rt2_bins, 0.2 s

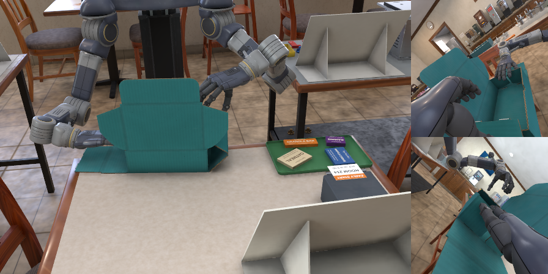R 505 -144 754, 15 56 -82, 3 82 57, 29, tips 55 104 74, 27 143 97, 4 153 102, -17 145 98, -40 124 85. L 528 129 910, 10 -40 -91, -28 87 -41, 80, tips 15 1 125, 21 -94 126, 4 -94 125, -13 -95 122, -27 -93 108. Base. Camera 1588 31 1428, -86 7 -50, 10 99 -4

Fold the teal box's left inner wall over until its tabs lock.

0 128 128 128 128 128 128 216 128 128 128 128 128 129 128 128 128 128 128 128 129 126 129 134 136 125 112 117 108 44 128 128 128 128 128 128 128 128 128 128 128 128 128 128 128 128 128 128
